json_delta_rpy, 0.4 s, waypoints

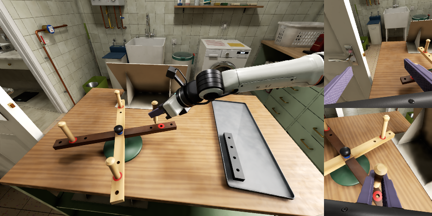R 534 -110 161, 55 44 -71, 63 -78 1, 16. L 450 397 331, 89 -16 -42, -17 -98 0, 128. Base. Camera 152 -25 502, 74 -23 -63, -30 -95 0

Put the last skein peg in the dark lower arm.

{"right": {"position": {"x": -11.2, "y": -21.6, "z": -14.8}, "grip": 0.00}, "left": {"position": {"x": 0.0, "y": -0.1, "z": 0.0}, "rotation": {"roll": 0.0, "pitch": -0.1, "yaw": -0.1}}}
